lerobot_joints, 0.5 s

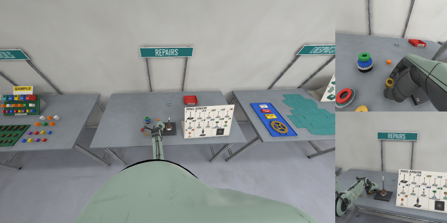R joints 9 6 78 -13 -40 54, 659 -85 21, 33 26 -91, 66 -75 2, 21, tips 19 28 148, 20 85 150, 8 51 87, -13 48 79. Torso joints 839. Base. Head -18 51. Camera 102 -24 954, 60 -20 -78, -31 -95 0
{"j1.pos": 8.9, "j2.pos": 6.0, "j3.pos": 77.7, "j4.pos": -12.5, "j5.pos": -40.2, "j6.pos": 54.5, "grip.pos": 18, "thumb_x.pos": 19.0, "thumb_y.pos": 27.7, "thumb_z.pos": 148.4, "index_x.pos": 19.5, "index_y.pos": 84.8, "index_z.pos": 150.3, "middle_x.pos": 8.4, "middle_y.pos": 50.9, "middle_z.pos": 87.0, "ring_x.pos": -13.5, "ring_y.pos": 48.1, "ring_z.pos": 78.8, "t1.pos": 839.0, "forward.pos": 0.0, "left.pos": 0.0, "turn_left.pos": 0.0, "pan.pos": -18.1, "tilt.pos": 51.0}

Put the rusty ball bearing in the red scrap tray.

{"j1.pos": 9.3, "j2.pos": 4.0, "j3.pos": 84.2, "j4.pos": -11.5, "j5.pos": -44.5, "j6.pos": 53.2, "grip.pos": 28, "thumb_x.pos": 20.0, "thumb_y.pos": 19.7, "thumb_z.pos": 148.4, "index_x.pos": 19.7, "index_y.pos": 93.0, "index_z.pos": 150.1, "middle_x.pos": 7.4, "middle_y.pos": 51.9, "middle_z.pos": 89.6, "ring_x.pos": -13.5, "ring_y.pos": 48.2, "ring_z.pos": 79.1, "t1.pos": 839.0, "forward.pos": -0.1, "left.pos": 0.0, "turn_left.pos": 0.0, "pan.pos": -18.1, "tilt.pos": 51.0}
